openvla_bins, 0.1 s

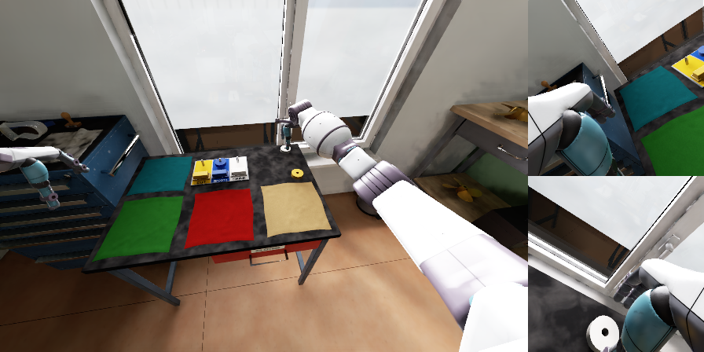R 124 -195 989, -1 71 70, -8 -70 71, 79, tips 21 8 154, 30 108 155, 5 108 155. L -593 26 532, 0 71 71, 17 70 -70, 119, tips 21 13 152, 30 -130 154, 6 -130 154. Base. Head -10 45. Camera 1426, 0 -71 -71

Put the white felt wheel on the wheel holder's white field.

127 129 128 128 128 128 171 128 128 128 128 128 128 128 128 128 128 128 128 128 128 128 255 128 128 128 128 128 128 128 128 128 128 128 128 128 128
